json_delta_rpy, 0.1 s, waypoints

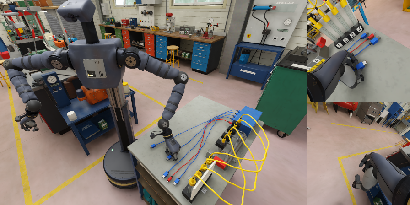R 291 -481 121, 11 3 -99, -4 -100 -4, 17, tips 17 25 106, 17 69 108, 6 43 74, -10 40 66, -21 40 59. L 379 455 -4, 8 -7 -99, -75 -66 -1, 4, tips 19 -34 106, 18 -62 108, 6 -43 66, -9 -41 58, -21 -40 53. Base. Camera 901 412 807, -81 -7 -59, -6 100 -4

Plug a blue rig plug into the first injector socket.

{"right": {"position": {"x": 0.7, "y": -0.3, "z": 0.0}, "rotation": {"roll": -0.2, "pitch": 0.2, "yaw": -0.5}, "thumb": {"thumb_x": -0.1, "thumb_y": -0.2, "thumb_z": 0.0}, "index": {"index_x": 0.1, "index_y": 0.3, "index_z": -0.2}, "middle": {"middle_x": 0.0, "middle_y": -0.6, "middle_z": 0.9}, "ring": {"ring_x": 0.0, "ring_y": 0.0, "ring_z": -0.2}, "little": {"little_x": 0.2, "little_y": 0.0, "little_z": -0.3}}, "left": {"position": {"x": -0.7, "y": 2.3, "z": 12.9}, "rotation": {"roll": 0.6, "pitch": -0.1, "yaw": 0.4}, "grip": 0.00, "thumb": {"thumb_x": 3.8, "thumb_y": -29.8, "thumb_z": -23.4}, "index": {"index_x": 7.1, "index_y": 32.2, "index_z": -26.3}, "middle": {"middle_x": 0.0, "middle_y": -1.0, "middle_z": -2.0}, "ring": {"ring_x": -0.1, "ring_y": -0.3, "ring_z": -0.5}, "little": {"little_x": 0.0, "little_y": -0.8, "little_z": -1.4}}, "base": {"forward": 0.1, "left": 0.0, "turn_left": 0.0}}
